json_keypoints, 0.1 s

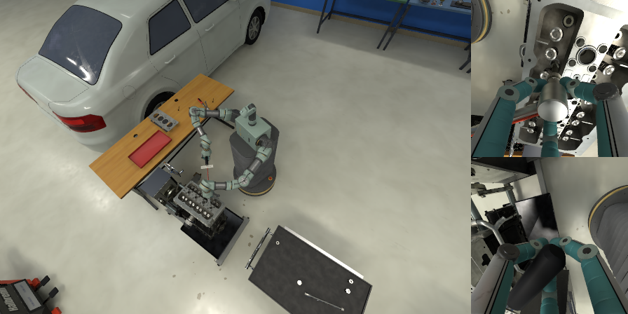R 463 -160 905, 24 0 -97, -87 45 -21, 3, tips 0 -10 147, 8 4 146, -7 4 146. L 660 192 962, 11 1 -99, 47 88 6, 15, tips 0 24 145, 12 -4 146, -9 -4 145. Base. Camera 702 808 2515, -25 -43 -87, -78 62 -9
{"right": {"points": [434.5, -160.5, 1022.0, 472.6, -165.5, 907.7, 453.0, -155.2, 903.0], "thumb": [0.0, -10.4, 146.6], "index": [8.2, 4.1, 146.1], "middle": [-7.2, 4.3, 146.0]}, "left": {"points": [647.2, 191.0, 1081.7, 668.6, 206.9, 963.4, 652.2, 176.6, 961.4], "thumb": [0.0, 23.6, 145.3], "index": [11.9, -4.4, 146.0], "middle": [-8.8, -3.5, 145.5]}, "base": [0.0, 0.0, 0.000]}

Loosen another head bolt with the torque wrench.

{"right": {"points": [489.7, -189.9, 1030.7, 531.6, -192.4, 917.5, 507.4, -183.4, 911.5], "thumb": [0.0, -9.8, 146.8], "index": [8.4, 5.1, 146.2], "middle": [-3.6, -12.8, 139.6]}, "left": {"points": [648.0, 192.2, 1081.9, 670.0, 213.2, 963.5, 653.6, 169.1, 961.9], "thumb": [-1.0, -11.5, 124.2], "index": [-16.0, 17.2, 119.9], "middle": [21.3, 21.2, 112.6]}}
